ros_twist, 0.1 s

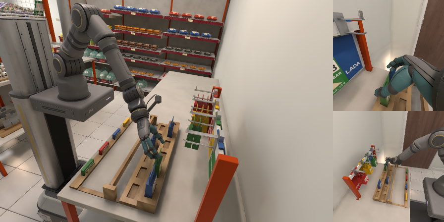R 572 -227 940, 70 0 -71, 0 -100 0, 62, tips 12 2 105, 18 77 105, 4 76 105. Base. Camera 650 -632 1313, -15 86 -48, 97 23 11

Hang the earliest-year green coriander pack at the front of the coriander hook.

twist: {linear: {x: 0.000, y: 0.000, z: 0.000}, angular: {x: 0.00, y: 0.00, z: 0.00}}
gripper: {position: 0.063}
thumb: {thumb_x: 0.000, thumb_y: 0.000, thumb_z: 0.000}
index: {index_x: 0.000, index_y: 0.000, index_z: 0.000}
middle: {middle_x: 0.000, middle_y: 0.000, middle_z: 0.000}
cmd_vel: {linear: {x: 0.000, y: 0.000}, angular: {z: 0.00}}
